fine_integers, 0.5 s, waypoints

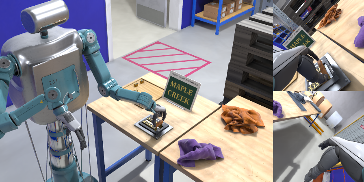R 449 -164 279, 0 0 -100, 100 0 0, 96, tips 15 -12 123, 21 106 124, 4 106 125. L 452 389 69, -1 0 -100, 0 -100 0, 37, tips 15 -11 124, 15 -81 125, 6 -45 63. Base. Camera 1453 -781 1274, -60 59 -54, 71 71 -1
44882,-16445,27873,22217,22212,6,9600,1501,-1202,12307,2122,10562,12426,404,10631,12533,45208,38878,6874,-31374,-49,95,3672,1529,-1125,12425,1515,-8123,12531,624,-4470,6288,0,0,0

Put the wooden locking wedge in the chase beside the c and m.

44870,-16451,27877,22220,22212,7,9600,1500,-1198,12309,2123,10560,12426,403,10630,12534,45237,38856,6021,-31420,-31,17,2170,1604,-2398,12322,1607,-6872,12428,626,-4477,6286,5,2,-1
